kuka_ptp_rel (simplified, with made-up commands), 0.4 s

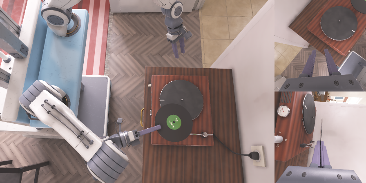R joints 36 69 133 -57 -95 71, 701 -244 163, 93 35 -13, 12 5 99, 1. L joints 1 43 100 46 27 92, 804 116 179, 29 -32 -90, -73 -68 0, 30. Torso joints 793. Camera 619 -337 1045, -2 28 -96, 100 3 -1

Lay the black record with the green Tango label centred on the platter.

R: PTP_REL {A1 -11.07, A2 1.98, A3 -9.12, A4 2.43, A5 5.93, A6 6.42}
R: GRIP(0.4)
